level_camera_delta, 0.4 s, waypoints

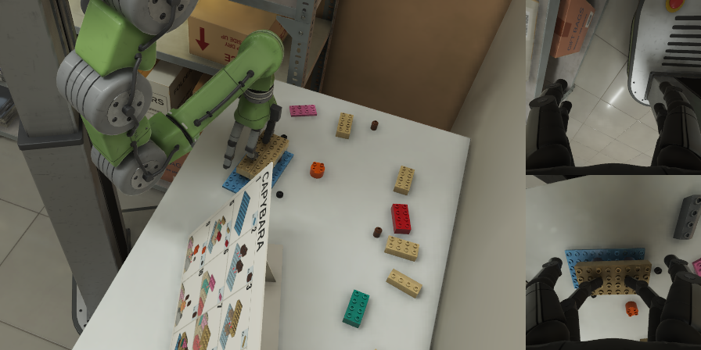R 37 951 825, -1 100 1, 47 0 88, 126, tips 18 -80 143, 18 80 144, -18 25 146, -18 -25 146. L -312 1330 1095, -10 99 11, 17 13 -98, 126, tips 18 74 147, 18 -74 147, -18 -74 147, -18 74 147. Base. Camera 1815, 5 79 61, 100 -6 0

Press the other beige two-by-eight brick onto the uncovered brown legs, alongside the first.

R497515497500500500500t500500500i500500500m500500500r500501502 L500500500 B500500500
